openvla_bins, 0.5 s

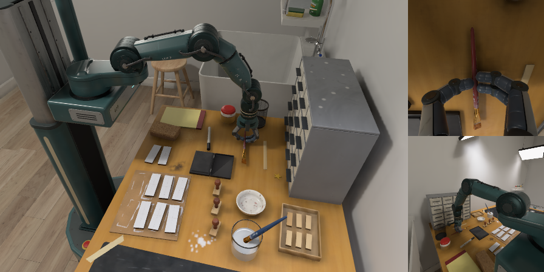R 160 19 1090, 0 75 67, 99 8 -10, 3, tips 0 -10 108, 10 7 109, -10 7 109. Camera 746, 0 -75 -66

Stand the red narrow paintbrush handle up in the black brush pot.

132 63 80 147 132 129 1 128 130 128 128 126 127 128 125 127
